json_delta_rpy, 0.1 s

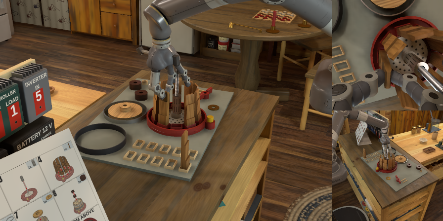R 641 148 163, -2 -10 -100, -22 -97 10, 4, tips 0 -15 175, 30 97 176, 0 12 178, -30 99 175. Base. Camera 78 1393 806, 36 -81 -46, -91 -41 1

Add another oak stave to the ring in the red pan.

{"arm": {"position": {"x": -0.4, "y": 0.2, "z": -3.0}, "grip": 0.00}}
